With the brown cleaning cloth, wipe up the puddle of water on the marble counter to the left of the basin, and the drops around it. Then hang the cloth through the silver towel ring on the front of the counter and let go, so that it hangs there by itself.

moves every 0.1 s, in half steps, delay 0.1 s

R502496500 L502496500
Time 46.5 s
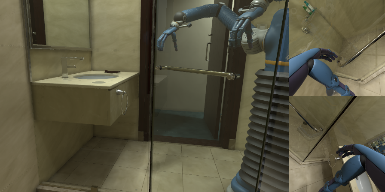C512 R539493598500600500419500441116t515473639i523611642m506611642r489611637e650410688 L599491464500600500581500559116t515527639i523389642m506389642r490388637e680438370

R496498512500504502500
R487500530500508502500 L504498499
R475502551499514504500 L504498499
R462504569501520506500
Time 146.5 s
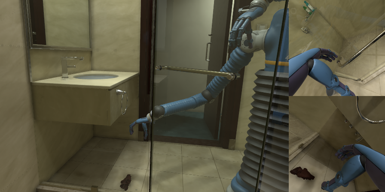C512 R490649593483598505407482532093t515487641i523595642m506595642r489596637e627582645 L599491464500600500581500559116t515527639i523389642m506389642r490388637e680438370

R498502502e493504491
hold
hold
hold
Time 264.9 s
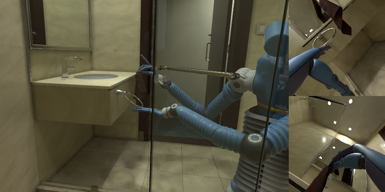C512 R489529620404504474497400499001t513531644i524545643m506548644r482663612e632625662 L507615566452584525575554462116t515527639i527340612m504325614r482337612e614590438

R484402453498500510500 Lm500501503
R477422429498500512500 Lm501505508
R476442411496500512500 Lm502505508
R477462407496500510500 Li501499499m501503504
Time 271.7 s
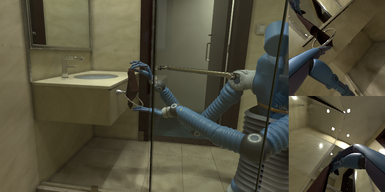C512 R479532586404489475510401502001t513531644i524545643m506548644r489578646e609646625 L507614566452584525575554462116t515527639i527340613m506324612r482337612e614590438

R502574500r500496499 Lm499505507
R502568500r500496499 Lm498505508
R502560498r500497499 Lm496506507
R502548498r500497499 Lm496505507
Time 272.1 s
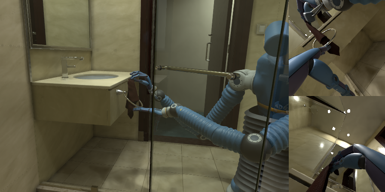C512 R479548586404489474510401502001t513531644i524545643m506548644r489573645e620651622 L507614566452584525575554462116t515527639i527339611m504329619r482337612e614590438

R502534498r500498499 Li500495493m499502502
R500522500498500500500r500498499 Lm502497497
R500508500r500498499 Li500495493m503496495
R502500500500500500500r500498499 Li500495493
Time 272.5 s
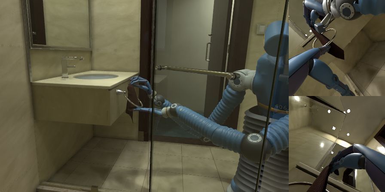C512 R479554586404489474510401503001t513531644i524545643m506548644r489570644e623653620 L507614566452584525575554462116t515527639i527337608m504329619r482337612e614590438

Rr500498499 Li501495493
Rr500498499 Li501495493
R502494498r500498498 Li502496493
hold
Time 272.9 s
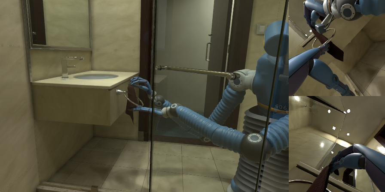C512 R479554586404489474510401503001t513531644i524545643m506548644r489568643e623653620 L507614566452584525575554462116t515527639i528332602m504328618r482337612e614590438

Rr500498498
Rr500498498 Li501496494
Rr500498498 Li500496493
Rr500497498 Li499496493
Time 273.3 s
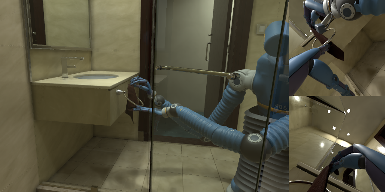C512 R479554586404490474510401503001t513531644i524545643m506548644r489565640e623653620 L507614566452584525575554462116t515527639i529331600m504328618r482337612e614590438

Li498498497
Rr501498498 Li498499499
Li499501502
Li500505508
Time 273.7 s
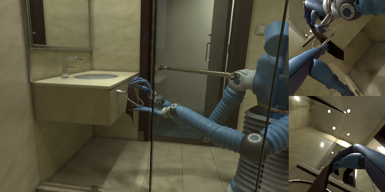C512 R479554586404490474510401503001t513531644i524545643m506548644r490562638e623653620 L507614566452584525575554462116t515527639i527330599m504328618r482337612e614590438

R502498500500500498500 Li501509512
R502506502504498487500 L500502500500500502500i503510512
R501518504508496475500 L496510499i503508509
R499530504509496469500 L489520502501500504500i502507507
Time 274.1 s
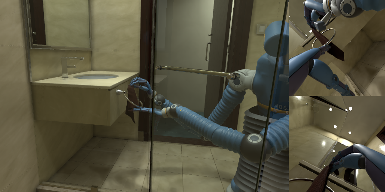C512 R479556586404497473503400501001t513531644i524545643m506548644r490562637e624652623 L506615566452584525575554462116t515527639i528341613m504328618r482337612e614590438

R495542503509496469500 L483526505i499504503
R493548503509496471500 L478532511503498505500i498498497e505528531
R493546505509496473500 L476530512503496507500i498494494m500499499
R493540505507496481500 L476528510
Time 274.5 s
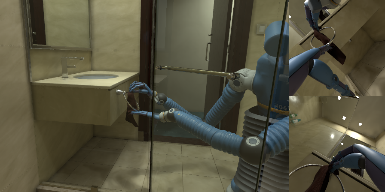C512 R477568587406519470481402495001t513531644i524545643m506548644r490562637e628643640 L502622568449582526574557463116t515527639i528344615m504328618r482337612e615595442

R495528503504496488500 L477522506501498504500
R498514502503496494500 L483516503i500499499
L494516501
L500516498
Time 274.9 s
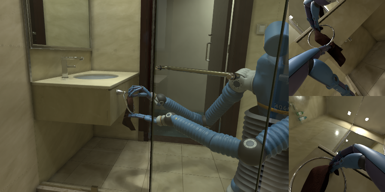C512 R476574588409528468474404491001t513531644i524545643m506548644r490562637e630637649 L497627569447581526573559465116t515527639i527340612m504327617r482337612e616599448

L509518497
L524510490e510512488
L541500485
L561494476498500498500
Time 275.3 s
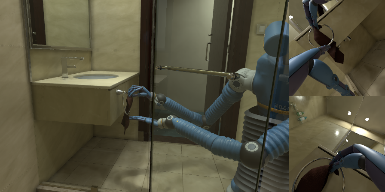C512 R476574588409528468474404491001t513531644i524545643m506548644r490562637e629637649 L500631568447581525573559465116t515527639i527339611m504327617r482337612e618602447

L576494470
L584484467e527514438
L587474466498502498500e525506435
L585466463499502496500e523500437
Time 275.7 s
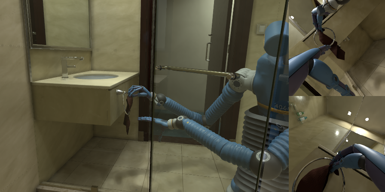C512 R476574588409528468474404491001t513531644i524545643m506548644r490562637e630637649 L516629561448582525573558464116t515527639i527339611m504327617r482337612e624607435

L585466463e524502441
L585466463e526500443
L583466463498500498500e525498447
L574470468e522498455
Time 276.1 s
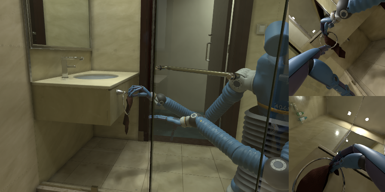C512 R476574587409527468474404491001t513531644i524545643m506548644r490562637e630637649 L534623553449582525574557464116t515527639i527339611m504327617r482337612e630607421

L561476474498500498500e518498463
L548480480e515498472
L535482484
L520490491500500498500
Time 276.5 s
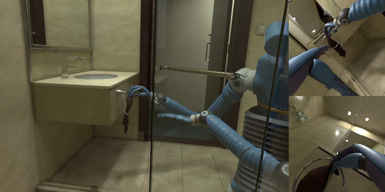C512 R476574587409527468474404491001t513531644i524545643m506548644r490562637e630637649 L546619548450583524575556463116t515527639i527339611m504327617r482337612e634607413

hold
hold
L502496500
hold
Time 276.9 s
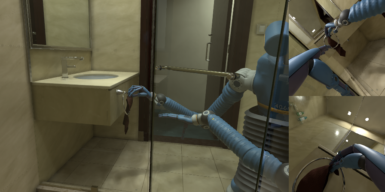C512 R476574587409528468474404491001t513531644i524545643m506548644r490562637e630637649 L548618547451584524575555464116t515527639i527339611m504327617r482337612e635607411

hold
hold
L502496498
hold
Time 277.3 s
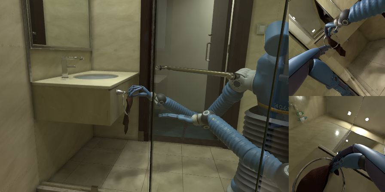C512 R476574587409528468474404491001t513531644i524545643m506548644r490562637e630637649 L548618547451584524575555463116t515527639i527339611m504327617r482337612e635607411

hold
hold
R504496501
R506504501498500500500
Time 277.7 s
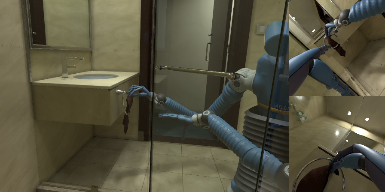C512 R476574588409528468474404491001t513531644i524545643m506548644r490562637e630637649 L548618547451584524575555463116t515527639i527339611m504327617r482337612e635607411

R508512501494498501500
R512522500492496501500
R516528501489494502500
R520536503486494502500
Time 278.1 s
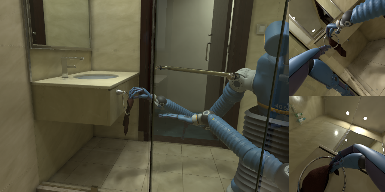C512 R478579588410525465475403496001t513531644i524545643m506548644r490562637e634640647 L548618547451584524575555463116t515527639i527339611m504327617r482337612e635607411

R522540504484494501500
R524542502484494499500
R524540502482492497500
R526538500478492496500
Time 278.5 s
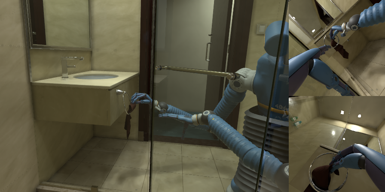C512 R483587588411521459475403505001t513531644i524545643m506548644r490562637e641643644 L548618547451584524575555463116t515527639i527339611m504327617r482337612e635607411

R528536501475492494500
R528538501475492494500
R526540500475492492500
R520542499473492491500
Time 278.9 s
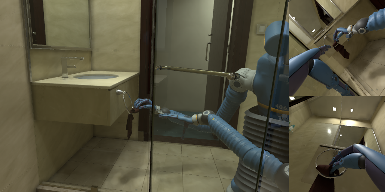C512 R489597587416516449469408523001t512531644i524545643m506548644r490562637e652647639 L548618547451584524575555463116t515527639i527339611m504327617r482337612e635607411

R512544500471492491500
R500546500471492489500
R492546501474494488500
R483542503474494488500
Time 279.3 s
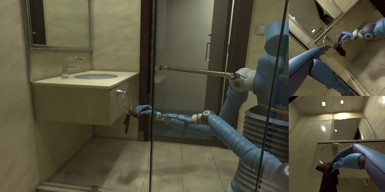C512 R490606587419511442462416537001t512531644i524545643m506548644r490562637e655650636 L548618547451584524575555463116t515527639i527339611m504327617r482337612e635607411

R479540503473494489500
R473538502478494488500
R467534501482496489500
R465524502486498489500
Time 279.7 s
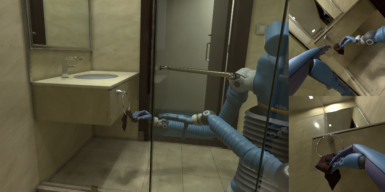C512 R484616587423507437452428551001t512531644i524545643m506548644r490562637e652652632 L548618547451584524575555463116t515527639i527339611m504327617r482337612e635607411

R465520502488498488500
R467514501489498490500
R473512502491498492500
R482508501493500495500
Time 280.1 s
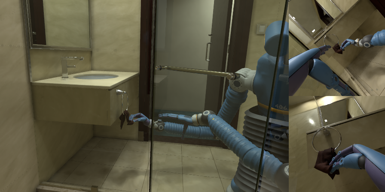C512 R477620588424507435447436555001t512531644i523545643m506548644r490562637e647652631 L548618547451584524575555463116t515527639i527339611m504327617r482337612e635607411

R488502500497500495500
R494500501498500498500
hold
hold
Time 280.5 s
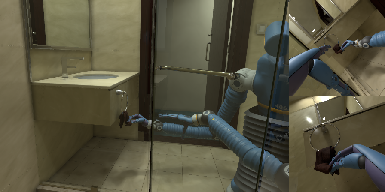C512 R475622588425507435445439557001t512531644i523545643m506548644r490562637e645652630 L548618547451584524575555463116t515527639i527339611m504327617r482337612e635607411

hold
hold
hold
hold
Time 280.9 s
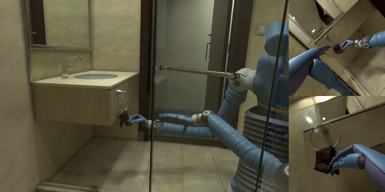C512 R475622588425507435445439557001t512531644i523545643m506548644r490562637e645652630 L548618547451584524575555463116t515527639i527339611m504327617r482337612e635607411

hold
hold
hold
hold
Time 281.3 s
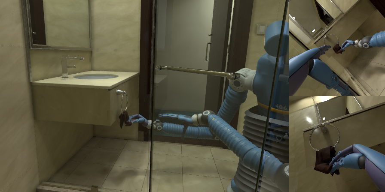C512 R475622588425507435445439557001t512531644i523545643m506548644r490562637e645652630 L548618547451584524575555463116t515527639i527339611m504327617r482337612e635607411

hold
hold
hold
hold
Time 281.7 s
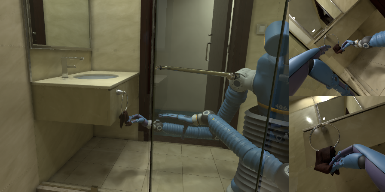C512 R475622588425507435445439557001t512531644i523545643m506548644r490562637e645652630 L548618547451584524575555463116t515527639i527339611m504327617r482337612e635607411

hold
hold
R502492500498502498500
R504488503496502497500
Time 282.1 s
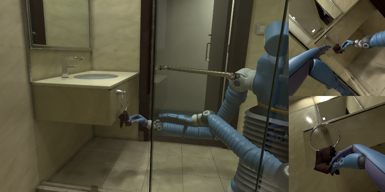C512 R475622588424507435445439557001t512531644i523545643m506548644r490562637e645652630 L548618547451584524575555463116t515527639i527339611m504327617r482337612e635607411

R505484505495504495500
R505480507491506492500
R505478507491508492500
R507478507491508492500
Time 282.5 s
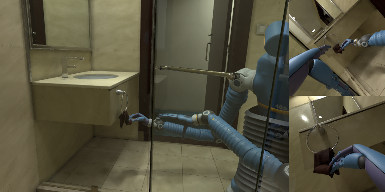C512 R475619590422507438445445563000t511531644i523545643m506548644r490562637e647658619 L548618547451584524575555463116t515527639i527339611m504327617r482337612e635607411

R507478507491506494500
R505482507491506494500
R503484507493506495500
R503486505495504495500
